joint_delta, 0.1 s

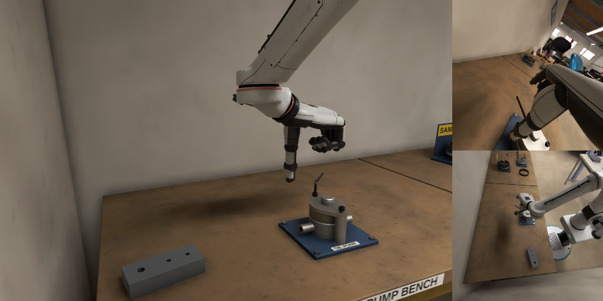R joints 1 19 108 -87 77 104, 619 -211 165, 11 -32 -94, 3 -95 32, 99, tips 22 -15 175, 21 149 176, 9 62 106, -14 57 94, -31 55 85. Torso joints 518. Base. Camera 55 340 399, 85 -45 -26, -47 -88 -3

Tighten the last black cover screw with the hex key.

R512477523511443496486t500513502i500492502m500500500r500500500l500499500 B500500500
